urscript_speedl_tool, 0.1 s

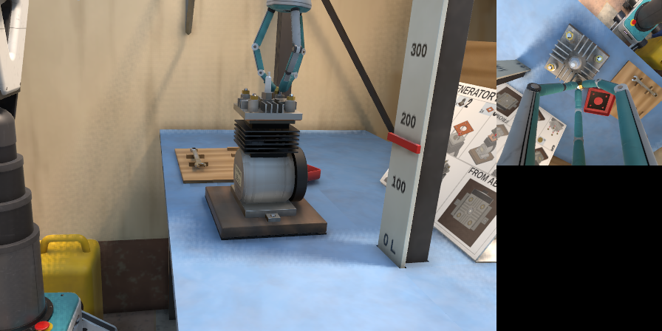R 69 106 910, -4 100 -6, -31 4 95, 10, tips 0 -11 197, 12 6 199, -9 3 197. Camera 1121, 1 29 96, 100 -5 0

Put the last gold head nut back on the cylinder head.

speedl(in_tool([-0.002, 0.005, -0.004, -0.02, 0.08, -2.14]), a=5)
rq_move(239)
set_thumb([0.000, 0.000, 0.000])
set_index([0.017, 0.016, 0.003])
set_middle([-0.014, 0.015, 0.003])
